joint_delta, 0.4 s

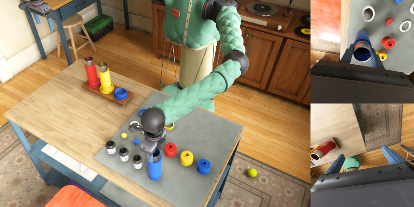R joints 114 61 -101 90 -79 100 -151, 781 -496 328, 0 0 -100, 0 -100 0, 110. L joints 92 35 -89 49 90 -93 -71, 1019 442 166, 0 0 -100, -100 -9 0, 47. Torso joints 564. Base. Camera 1510 827 1080, -56 -43 -71, -60 80 -1

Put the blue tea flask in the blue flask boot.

R501500500500500501500500 L511506499515504490509489 B500500500
